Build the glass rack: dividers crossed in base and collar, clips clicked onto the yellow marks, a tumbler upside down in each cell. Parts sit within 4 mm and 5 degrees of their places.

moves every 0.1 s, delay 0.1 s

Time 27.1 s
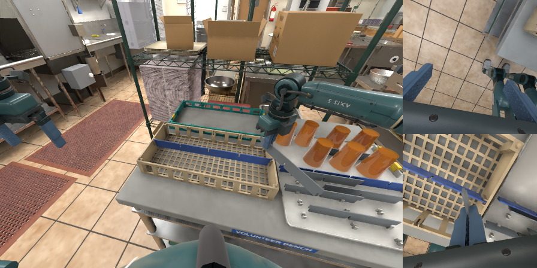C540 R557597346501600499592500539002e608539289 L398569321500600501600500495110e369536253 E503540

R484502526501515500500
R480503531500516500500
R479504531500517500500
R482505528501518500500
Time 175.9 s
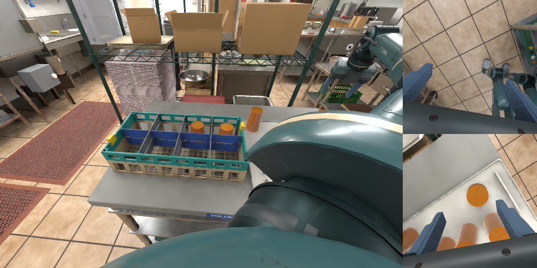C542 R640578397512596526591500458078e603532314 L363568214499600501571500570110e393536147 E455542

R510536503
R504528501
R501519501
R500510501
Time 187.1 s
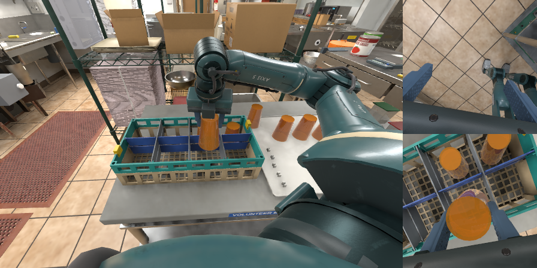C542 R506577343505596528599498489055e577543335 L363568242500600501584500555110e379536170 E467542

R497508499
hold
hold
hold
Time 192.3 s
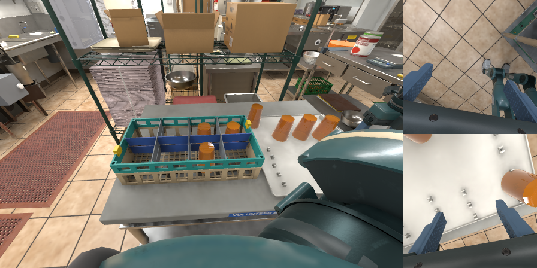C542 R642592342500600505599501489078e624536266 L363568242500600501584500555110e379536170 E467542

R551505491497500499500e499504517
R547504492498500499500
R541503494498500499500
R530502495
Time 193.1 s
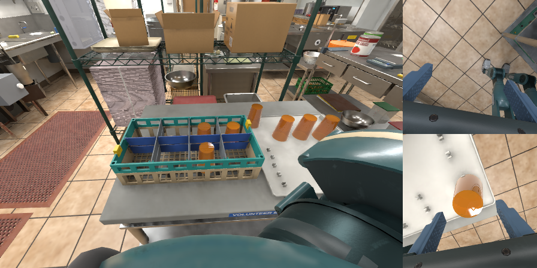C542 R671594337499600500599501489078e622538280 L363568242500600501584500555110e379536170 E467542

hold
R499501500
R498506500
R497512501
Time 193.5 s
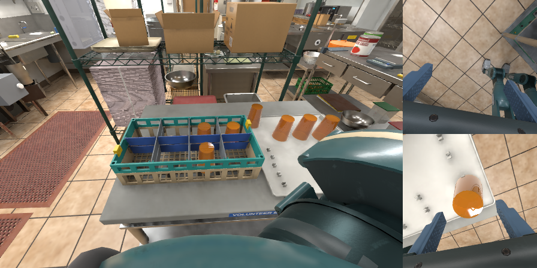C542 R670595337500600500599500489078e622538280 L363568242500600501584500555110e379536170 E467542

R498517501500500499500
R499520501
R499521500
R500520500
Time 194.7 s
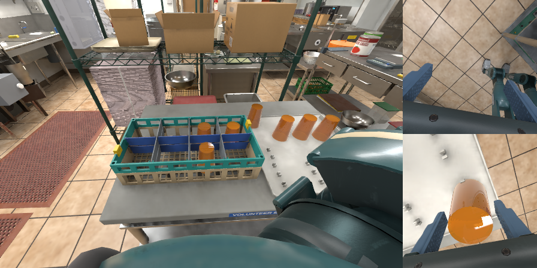C542 R670610337501600500599499489073e622542280 L363568242500600501584500555110e379536170 E467542

hold
R500500500500500500495
hold
R500500500500500500495
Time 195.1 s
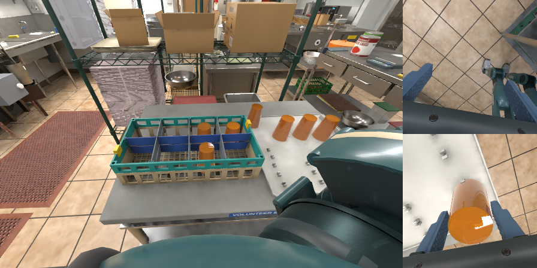C542 R670610337501600500599499489063e622542280 L363568242500600501584500555110e379536170 E467542

hold
R500500500500500500495
hold
R500500500500500500495
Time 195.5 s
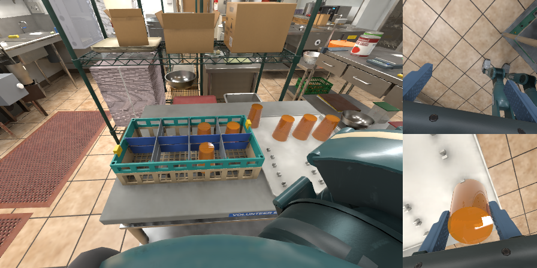C542 R670610337501600500599499489058e622542280 L363568242500600501584500555110e379536170 E467542

R500500500500500500504
hold
hold
R500492500
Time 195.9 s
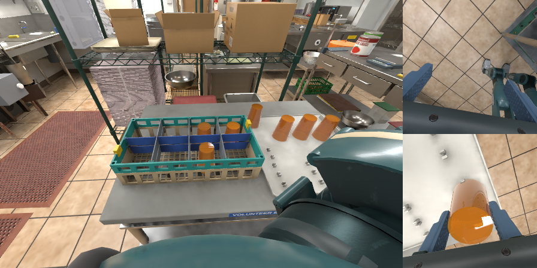C542 R670610337501600500599499489058e622542280 L363568242500600501584500555110e379536170 E467542

R499483500
R496472500e502493494
R492464500
R483459500
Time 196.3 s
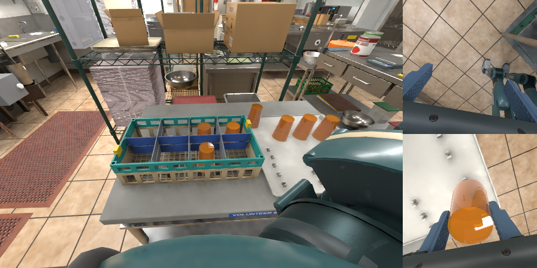C542 R668601337501600500599499489058e622540278 L363568242500600501584500555110e379536170 E467542

R472460501
R461466502
R454475503e501493482
R449484504e501498486
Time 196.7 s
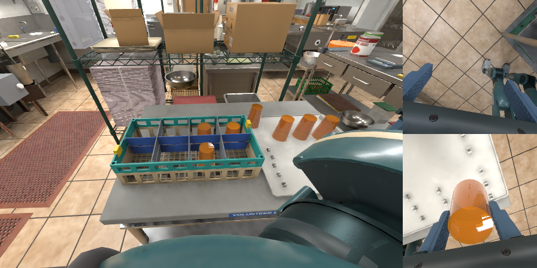C542 R655585338502600500599498489058e623533271 L363568242500600501584500555110e379536170 E467542

R447491504e500498488
R446494503e500498492
R445494503e500499497
R444495504e500500503
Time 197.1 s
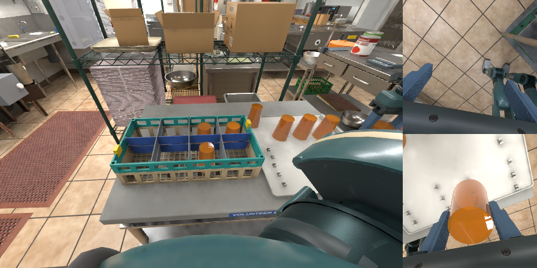C542 R632580339502600500599498489058e623532265 L363568242500600501584500555110e379536170 E467542

R445495504e500501507
R444495504499500501500e500501511
R445494504e499500517
R445495504e499502519
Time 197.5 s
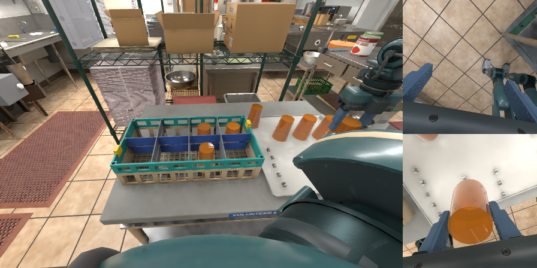C542 R608578340502600499599498489058e623532267 L363568242500600501584500555110e379536170 E467542

R445494503
R445494504
R446495504
R445494504
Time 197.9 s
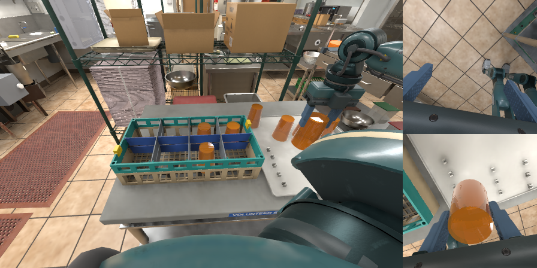C542 R584576342502600499599498489058e622532277 L363568242500600501584500555110e379536170 E467542

R445494503
R445494503
R446495503
R446498503
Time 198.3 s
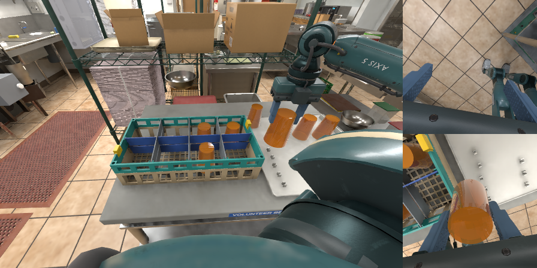C542 R560573343502600499599498489058e617535295 L363568242500600501584500555110e379536170 E467542

R448502503
R456508503
R467514503
R481516501
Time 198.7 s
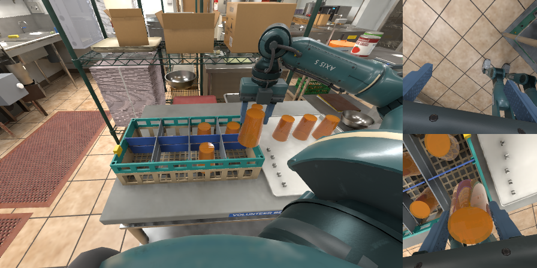C542 R540575344502600499599498489058e606540314 L363568242500600501584500555110e379536170 E467542

R492515500
R498509500
R500503500
hold
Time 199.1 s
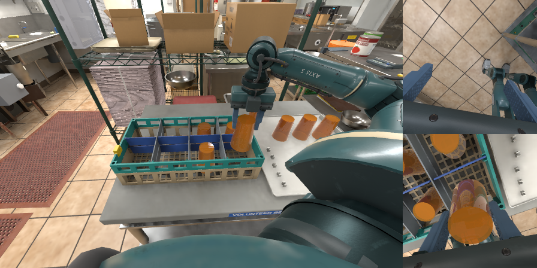C542 R536580344502600499599498489058e602542317 L363568242500600501584500555110e379536170 E467542

hold
R500507500
R500517500
R501528500500500501500
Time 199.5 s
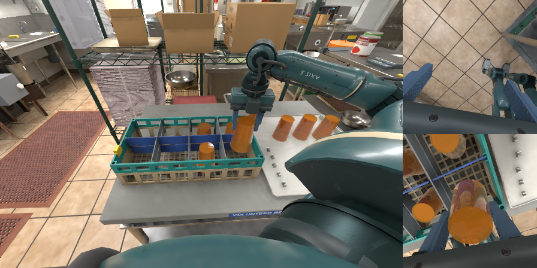C542 R536583344502600499599498489058e603542317 L363568242500600501584500555110e379536170 E467542

R501537500
R500542500
R500543500
R500535500
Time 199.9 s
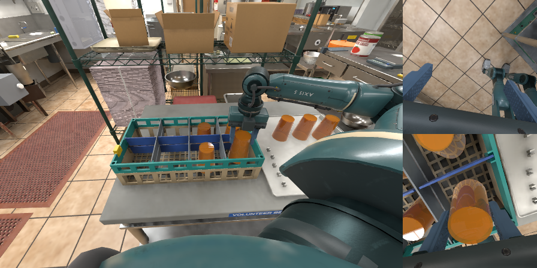C542 R536599344501600499599499489058e604543315 L363568242500600501584500555110e379536170 E467542

R500525500
R499517500
R500511500
R500505500
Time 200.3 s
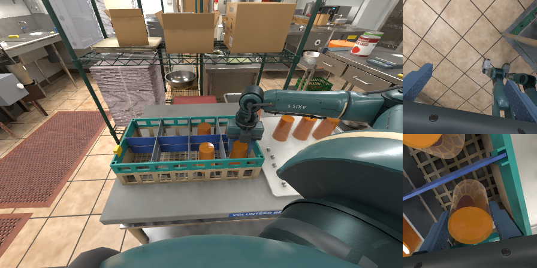C542 R536610344501600499599499489058e604545315 L363568242500600501584500555110e379536170 E467542

R500502500500500500513
hold
hold
hold
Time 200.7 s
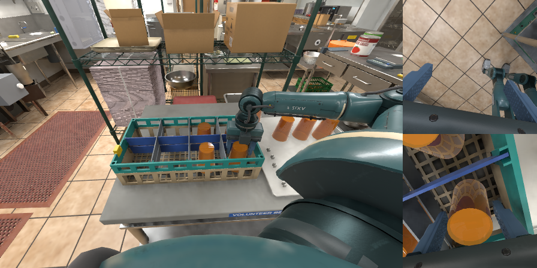C542 R536611344501600499599499489071e604545315 L363568242500600501584500555110e379536170 E467542

hold
hold
R500493500
R500484500
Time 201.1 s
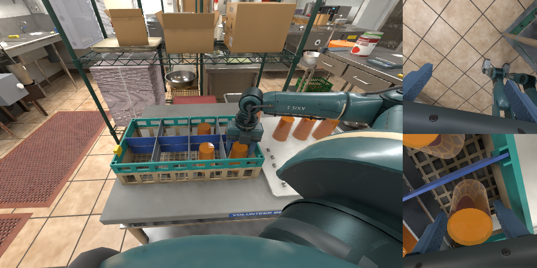C542 R536610344501600499599499489071e604545315 L363568242500600501584500555110e379536170 E467542

R501473500
R503466501
R508462503
R515464505500500500507
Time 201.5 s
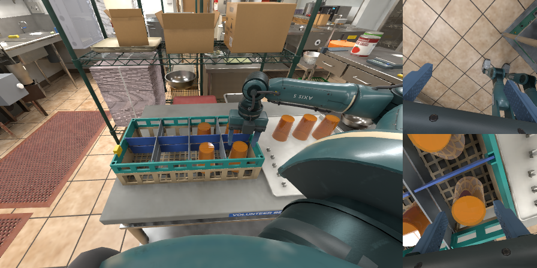C542 R537598345500600499599499489071e605543315 L363568242500600501584500555110e379536170 E467542

R525472509501500500500
R534482514502500500500
R542492517502500500500e518490476
R547500519503500499500
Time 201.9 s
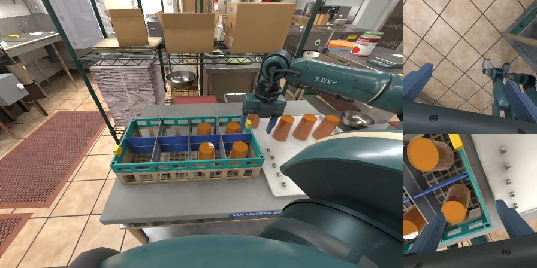C542 R549587350500600501599500489078e610538308 L363568242500600501584500555110e379536170 E467542

R549503519503500499500
R550504519503500499500
R549505519503500500500
R549505519503500500500e507497484
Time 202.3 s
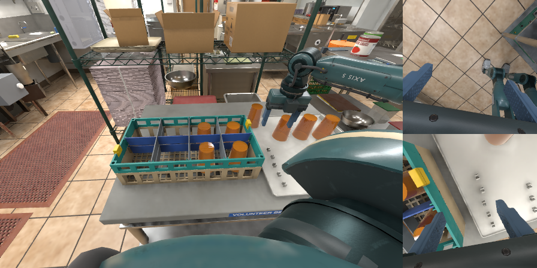C542 R570588358501600505599500489078e616534297 L363568242500600501584500555110e379536170 E467542

R550504519503500499500
R549504520503500499500
R549504519503500499500
R550504519503500499500
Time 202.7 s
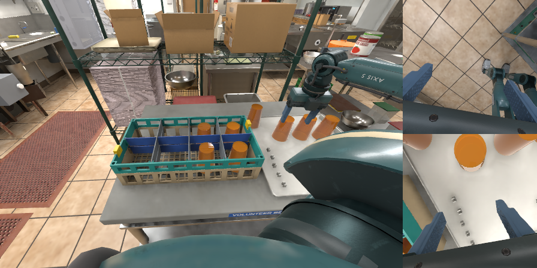C542 R592591367501600509599500490078e618533292 L363568242500600501584500555110e379536170 E467542

R550504519503500499500
R548504519503500500500
R548504519504500500500
R548505519503500499500
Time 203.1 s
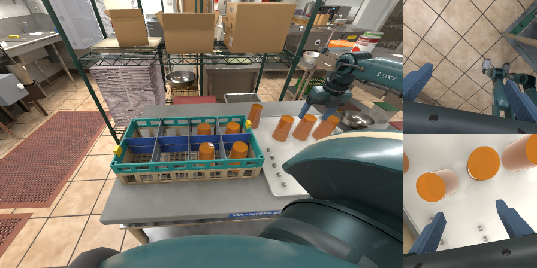C542 R614592375501599513599501489078e618533292 L363568242500600501584500555110e379536170 E467542

R548505520503500499500
R547504520503500499500
R543503518503500500500
R537503515503500500500
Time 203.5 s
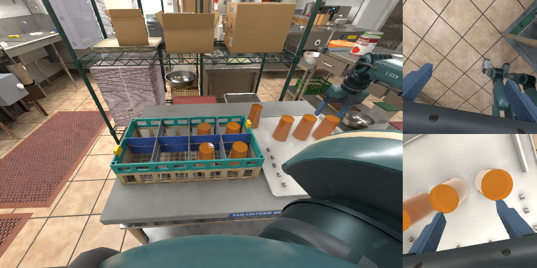C542 R635594383501598518599500490078e615536300 L363568242500600501584500555110e379536170 E467542

R526503511
R516502508501500499500
R507501505
hold
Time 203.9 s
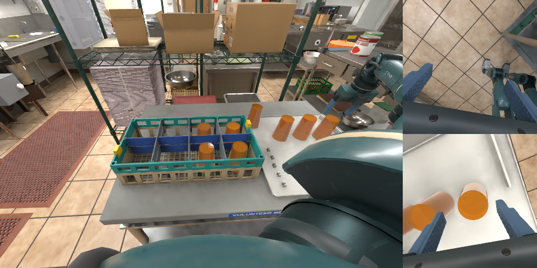C542 R645595387502598520599501490078e608540310 L363568242500600501584500555110e379536170 E467542

hold
hold
R501506501
R502513501
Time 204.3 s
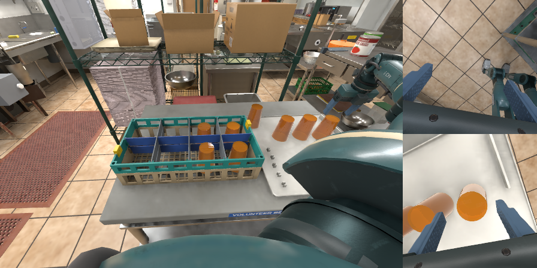C542 R645595388502598520599500490078e608541311 L363568242500600501584500555110e379536170 E467542

R501517501
R501519501
R500520501501500500500
R500519500
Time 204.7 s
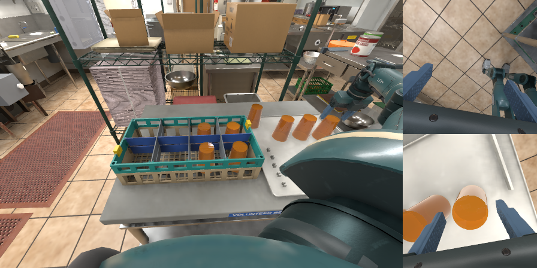C542 R646603388502598520599500490078e606542313 L363568242500600501584500555110e379536170 E467542

R500517500
R500514500
R500508500
hold
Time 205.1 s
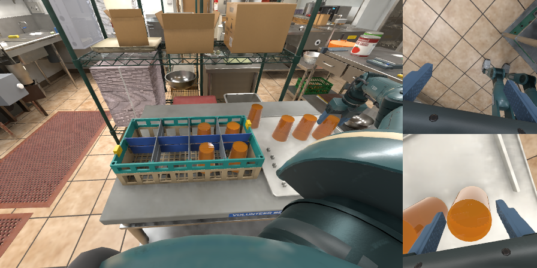C542 R646610388502598521599500490078e606544313 L363568242500600501584500555110e379536170 E467542

hold
R500500500500500500495
hold
R500500500500500500495
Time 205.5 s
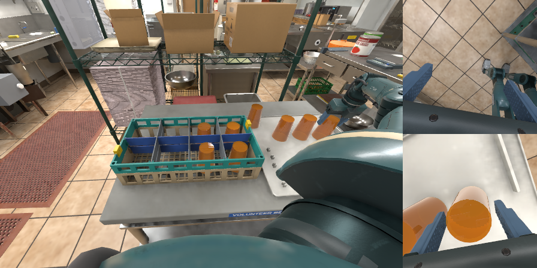C542 R646610388502598521599500490073e605545314 L363568242500600501584500555110e379536170 E467542

hold
R500500500500500500495
hold
R500500500500500500495
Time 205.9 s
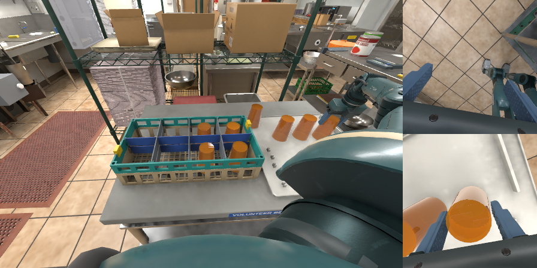C542 R646610388502598521599500490063e605545314 L363568242500600501584500555110e379536170 E467542

hold
R500500500500500500495
hold
R500500500500500500495
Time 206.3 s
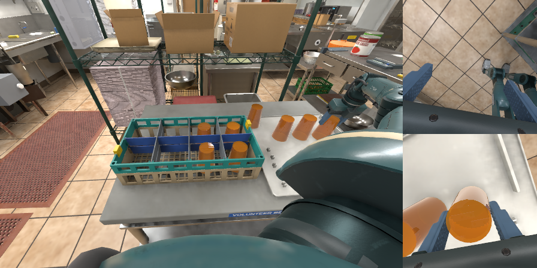C542 R646610388502598521599500490059e605545314 L363568242500600501584500555110e379536170 E467542

R500500500500500500504
hold
hold
R500493500
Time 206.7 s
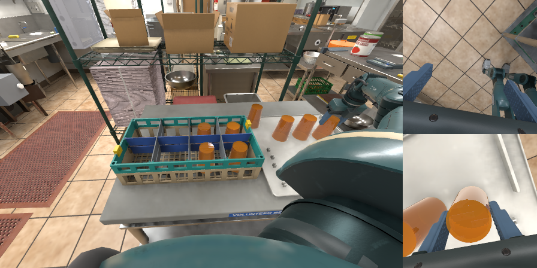C542 R646610388502598521599500490059e605545314 L363568242500600501584500555110e379536170 E467542

R500484500
R500473500
R499463500
R498455499
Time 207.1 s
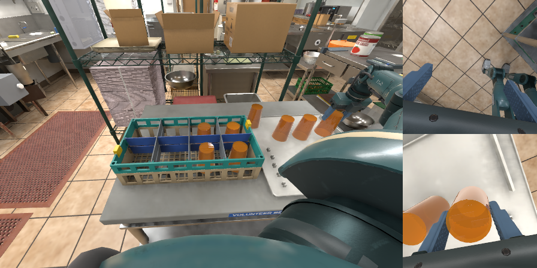C542 R646602388502598521599500490059e607543312 L363568242500600501584500555110e379536170 E467542

R495450498
R488451496
R480456495
R470464492e512497483
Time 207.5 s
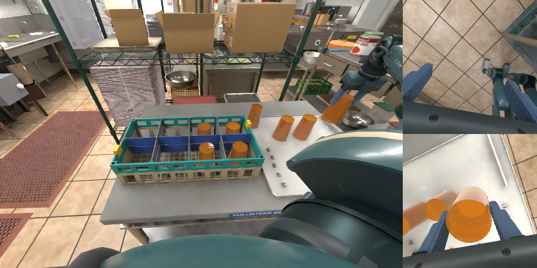C542 R642581387502598521599500489059e609539309 L363568242500600501584500555110e379536170 E467542

R460474490e514499479
R453485488e512498478
R449494487e511499480
R448500485
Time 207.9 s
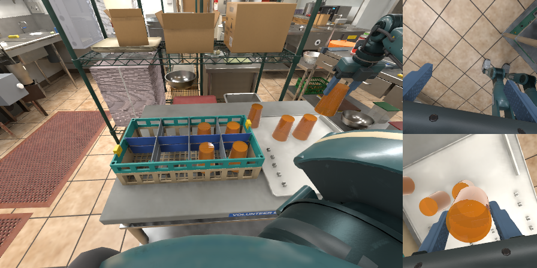C542 R624570382503598521599499489059e615537300 L363568242500600501584500555110e379536171 E467542

R447502486
R447503486
R447503487
R447503487
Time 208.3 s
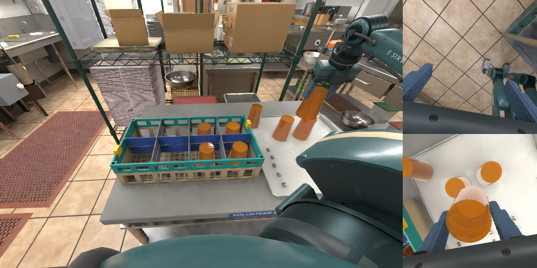C542 R602571376503598521599499489059e618537294 L363568242500600501584500555110e379536170 E467542

R447502486
R448502486
R448502486499500500500
R447502486
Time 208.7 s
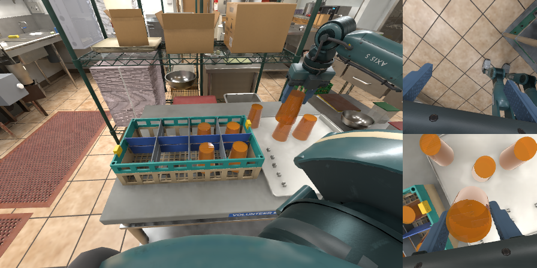C542 R579572370503598521599500489059e617536296 L363568242500600501584500555110e379536170 E467542

R449502487
R448502487
R448501486
R448501486
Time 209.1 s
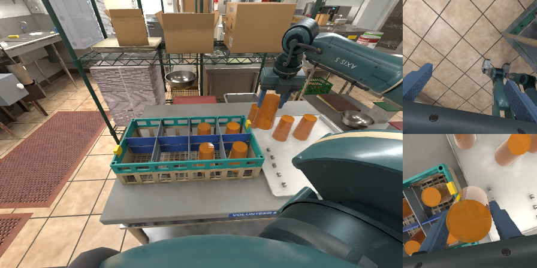C542 R556573364503598521599499489059e612538305 L363568242500600501584500555110e379536170 E467542

R448501486
R448502486
R448502486e468503532 Le501500500
R448501486
